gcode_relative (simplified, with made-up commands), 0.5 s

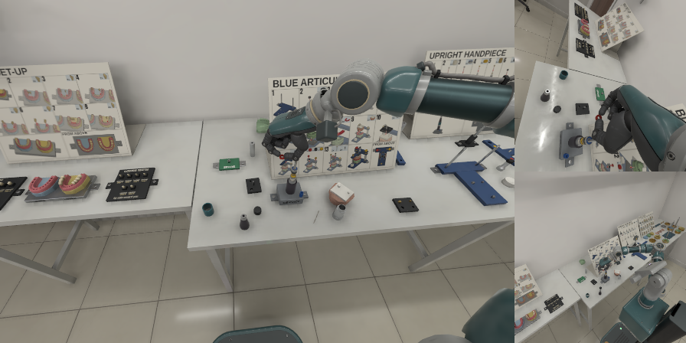R 476 -105 168, 1 1 -100, 52 85 1, 1, tips 18 34 106, 19 57 108, 6 44 68, -10 41 61, -22 40 55. Base. Head -6 49. Camera 130 -12 520, 65 -6 -75, -10 -100 0

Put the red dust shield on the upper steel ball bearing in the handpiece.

G91 G1 X-3.9 Y-31.3 Z7.7 A-0.3 B-0.1 C3.2 S0.0
